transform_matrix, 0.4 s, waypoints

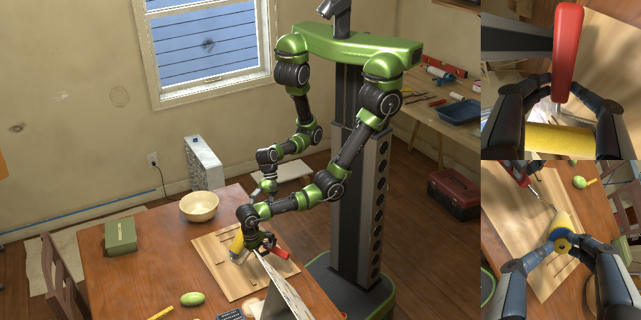R 419 -129 921, 76 8 -64, 58 -54 62, 17, tips 0 -17 144, 12 16 146, -12 17 146. L 500 26 859, -67 -4 -74, 73 9 -67, 24, tips 0 21 144, 12 -20 146, -12 -20 146. Base. Camera 1495 1147 2166, -54 -67 -51, -75 66 -8
right matrix: 0.296 0.577 0.761 0.419 0.840 -0.537 0.081 -0.129 0.455 0.615 -0.643 0.921; gripper: 0.017; thumb: 0.000 -0.017 0.144; index: 0.012 0.016 0.146; middle: -0.012 0.017 0.146
left matrix: -0.096 0.735 -0.672 0.500 0.995 0.093 -0.040 0.026 0.033 -0.672 -0.740 0.859; gripper: 0.024; thumb: 0.000 0.021 0.144; index: 0.012 -0.020 0.146; middle: -0.012 -0.020 0.146
base: 0.000 0.000 0.000

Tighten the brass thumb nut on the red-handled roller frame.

right matrix: 0.640 0.066 0.765 0.420 -0.010 -0.996 0.094 -0.128 0.768 -0.068 -0.637 0.922; gripper: 0.003; thumb: 0.000 0.010 0.129; index: 0.012 -0.009 0.134; middle: -0.012 -0.007 0.135
left matrix: -0.097 0.730 -0.676 0.501 0.995 0.095 -0.041 0.026 0.034 -0.677 -0.736 0.860; gripper: 0.009; thumb: 0.000 -0.005 0.134; index: 0.012 0.006 0.134; middle: -0.012 0.007 0.133
